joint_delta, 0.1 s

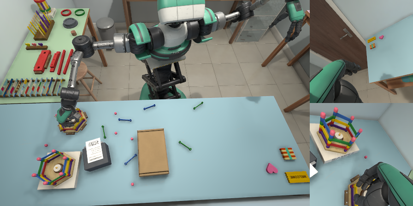R joints 103 111 -87 99 62 -85 68, 323 -679 127, -3 13 -99, 16 -98 -13, 15, tips 15 30 124, 21 61 125, 4 61 124, -12 63 121, -27 66 110. L joints 111 93 -45 105 96 -106 13, 359 458 400, 1 0 -100, -100 0 -1, 96, tips 15 12 123, 21 -106 124, 4 -106 125, -13 -107 122, -28 -104 102. Torso joints 193. Base. Camera 768 -404 912, -44 19 -88, 37 93 1

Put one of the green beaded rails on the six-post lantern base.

R475475481584461484632501t500500500i500501501m500501501r500500500l500500500 L501499501499500499500500 B500500500
